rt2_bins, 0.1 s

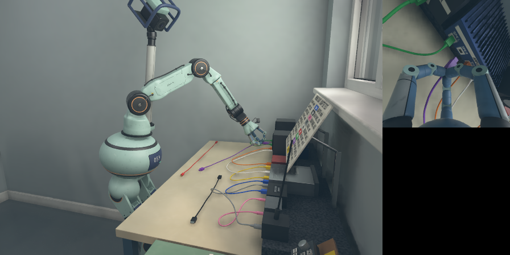R 597 342 59, 65 -1 -76, 30 -92 27, 1, tips 0 -9 132, 5 3 130, -8 6 133. Base. Camera 692 -1206 487, -32 92 -21, 95 32 -3

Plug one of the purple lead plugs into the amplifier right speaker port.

0 131 128 126 128 128 128 255 128 128 128 128 128 128 128 128 128 128 128 128
